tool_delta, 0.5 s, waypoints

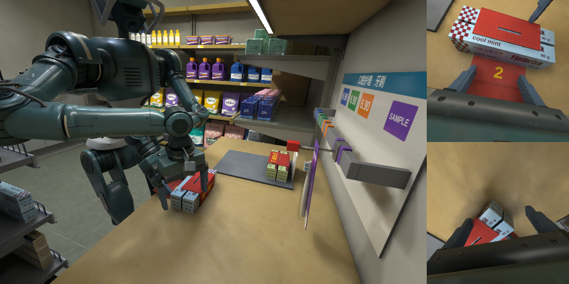R -63 316 436, 7 100 7, -82 10 -57, 107. L -113 355 554, 65 72 -24, -34 0 -94, 84. Base. Camera 372, 1 34 94, 100 -4 0

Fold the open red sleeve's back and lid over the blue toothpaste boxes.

R498503508500503500500 L500491471497495503524 B500500500
